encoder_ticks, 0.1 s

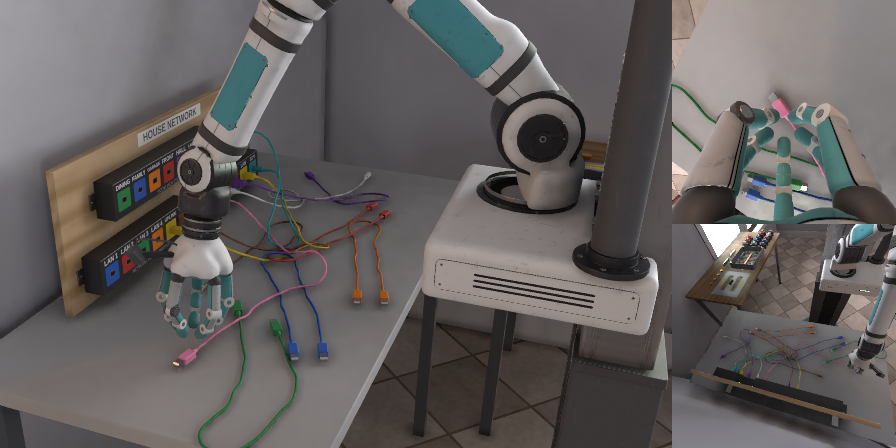R joints -14 40 113 27 25 90, 533 167 57, 4 21 -98, -18 -96 -21, 29, tips 0 -23 146, 22 -7 147, 13 18 146, -14 18 147, -21 -7 146. Torso joints 731. Base. Camera -2 1071 707, 29 -86 -41, -94 -33 3
1891,2500,3333,2360,2330,3070,29,0,-23,146,22,-7,147,13,18,146,-14,18,147,-21,-7,146,731,0,0,2048

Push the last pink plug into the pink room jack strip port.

1887,2506,3329,2363,2327,3070,30,0,-23,147,22,-7,147,13,19,147,-14,19,147,-22,-7,147,731,0,0,2048
